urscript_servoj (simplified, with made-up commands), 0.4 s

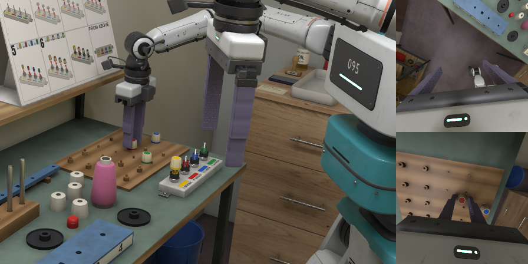R joints 97 60 -115 76 -82 72 -127, 503 -451 31, 0 0 -100, -63 -78 0, 38. L joints 135 39 -120 76 -58 100 -150, 496 290 342, 0 0 -100, 0 -100 0, 128. Torso joints 343. Camera 775 1157 696, -25 -90 -36, -97 23 11
right: servoj([1.6891, 1.0443, -2.0115, 1.3231, -1.4237, 1.2640, -2.2197])
right: rq_move(179)
left: servoj([2.3598, 0.6837, -2.0931, 1.3229, -1.0096, 1.7424, -2.6130])
left: rq_move(0)
set_torso([0.343])

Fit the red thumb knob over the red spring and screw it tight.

right: servoj([1.6889, 1.0442, -2.0115, 1.3231, -1.4242, 1.2629, -2.2199])
right: rq_move(255)
